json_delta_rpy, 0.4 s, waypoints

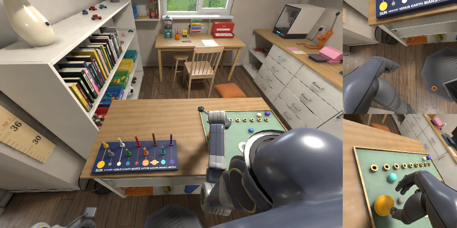R 380 -474 100, 0 0 -100, 30 -95 0, 38, tips 15 21 124, 24 73 125, 7 73 126, -10 40 66, -21 39 60. L 187 214 136, -52 -9 -85, -84 -14 53, 96, tips 15 12 123, 21 -106 124, 4 -106 125, -13 -107 122, -28 -104 102. Base. Head -26 48. Camera 102 -36 729, 60 -30 -74, -45 -90 0

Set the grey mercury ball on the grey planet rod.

{"right": {"position": {"x": -37.1, "y": -51.9, "z": -39.1}, "rotation": {"roll": -0.1, "pitch": 0.1, "yaw": -7.9}, "thumb": {"thumb_x": 0.1, "thumb_y": -0.9, "thumb_z": 0.0}, "index": {"index_x": 0.0, "index_y": 0.1, "index_z": 0.0}, "middle": {"middle_x": 0.3, "middle_y": -0.2, "middle_z": 0.0}, "ring": {"ring_x": 0.0, "ring_y": 0.0, "ring_z": -0.1}, "little": {"little_x": 0.3, "little_y": -0.1, "little_z": 0.1}}, "left": {"position": {"x": -0.1, "y": -0.2, "z": 0.1}}, "base": {"forward": -0.1, "left": -0.2, "turn_left": 0.0}, "head": {"pan": 0.1, "tilt": -0.1}}
